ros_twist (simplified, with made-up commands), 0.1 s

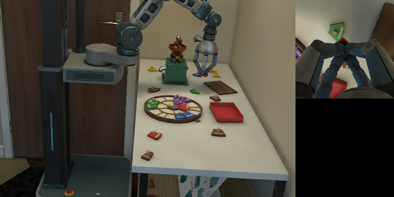R 584 5 120, -6 -2 -100, 98 -19 -6, 6, tips 0 -12 158, 13 0 158, 0 14 157, -13 0 157. Base. Camera 250 -1911 783, 3 92 -40, 100 -1 6

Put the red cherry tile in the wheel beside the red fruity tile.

twist: {linear: {x: -0.050, y: -0.263, z: -0.028}, angular: {x: 0.02, y: -0.01, z: 0.21}}
gripper: {position: 0.000}
thumb: {thumb_x: 0.000, thumb_y: 0.000, thumb_z: 0.000}
index: {index_x: 0.000, index_y: 0.000, index_z: 0.000}
middle: {middle_x: 0.000, middle_y: 0.000, middle_z: 0.000}
ring: {ring_x: 0.000, ring_y: 0.000, ring_z: 0.000}
cmd_vel: {linear: {x: 0.000, y: 0.000}, angular: {z: 0.00}}
